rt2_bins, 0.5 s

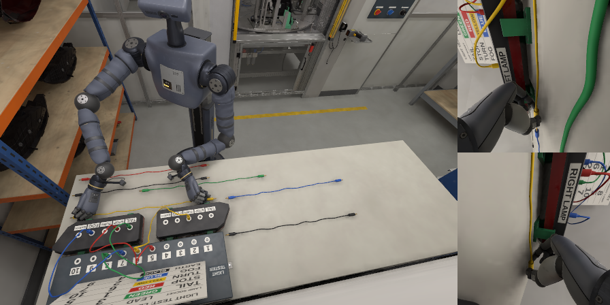R 743 -103 11, 60 -54 -59, 69 73 4, 6, tips 14 32 124, 15 62 125, 7 43 74, -10 41 66, -22 39 60. L 432 346 11, -29 76 -59, -92 -39 -4, 6, tips 13 -32 124, 15 -62 125, 6 -43 74, -10 -40 66, -21 -39 59. Base. Camera 780 559 908, -57 -21 -79, -42 90 6

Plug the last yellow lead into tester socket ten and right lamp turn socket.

0 128 128 128 128 128 128 254 128 132 128 129 124 128 128 128 128 128 128 128 128 128 128 128 128 128 128 128 128 255 128 123 128 129 133 128 128 128 128 128 128 128 128 128 128 128 128 128
